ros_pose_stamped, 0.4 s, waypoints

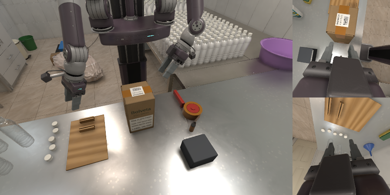R 469 -380 251, 5 -38 -92, 87 46 -14, 50. L 450 42 306, 11 -61 -78, -99 0 -14, 50. Base. Camera 952 -189 690, -68 19 -71, 28 96 -1
right_pose: {position: {x: 0.4692, y: -0.3802, z: 0.2506}, orientation: {x: 0.494, y: 0.847, z: -0.155, w: 0.122}}
right_gripper: {position: 0.0503}
left_pose: {position: {x: 0.4499, y: 0.0416, z: 0.3057}, orientation: {x: 0.651, y: -0.684, z: 0.274, w: 0.181}}
left_gripper: {position: 0.0498}
base: {forward: 0.0000, left: 0.0000, turn_left: 0.000}

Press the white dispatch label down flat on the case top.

finished: true
